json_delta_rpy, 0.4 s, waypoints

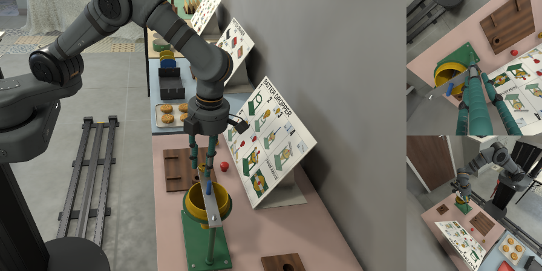R 568 -140 964, -1 0 -100, -16 99 0, 38. Base. Camera 426 -753 1541, 17 78 -60, 98 -18 5

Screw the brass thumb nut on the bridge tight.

{"arm": {"position": {"x": 0.0, "y": -0.2, "z": 0.2}, "rotation": {"roll": 0.4, "pitch": -0.1, "yaw": 53.3}}, "base": {"forward": 0.2, "left": -0.5, "turn_left": 0.0}}
